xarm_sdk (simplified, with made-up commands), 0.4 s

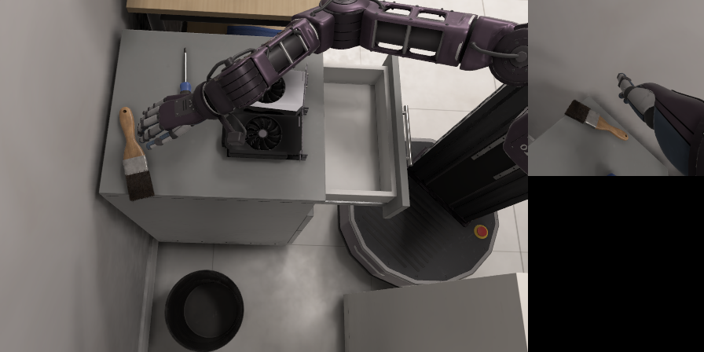R 552 -505 872, 19 -8 -98, 77 -60 20, 0, tips 47 87 62, 19 99 100, 3 101 103, -12 100 99, -29 92 83. Camera 670 -189 1636, -24 -18 -95, -72 69 5
arm.set_servo_cartesian([552.0, -504.7, 872.4, 168.3, -2.8, 52.7])
arm.set_gripper_position(4)
arm.move_thumb(46.8, 86.8, 62.5)
arm.move_index(18.6, 98.7, 99.9)
arm.move_middle(3.2, 101.1, 103.5)
arm.move_ring(-11.9, 99.8, 98.9)
arm.move_little(-28.6, 91.9, 83.0)

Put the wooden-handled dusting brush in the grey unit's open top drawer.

arm.set_servo_cartesian([552.5, -504.6, 836.1, 168.3, -2.8, 52.7])
arm.set_gripper_position(8)
arm.move_index(18.5, 98.8, 100.3)
arm.move_middle(3.2, 101.3, 103.2)
arm.move_ring(-11.9, 100.0, 98.8)
arm.move_little(-28.6, 92.0, 82.8)
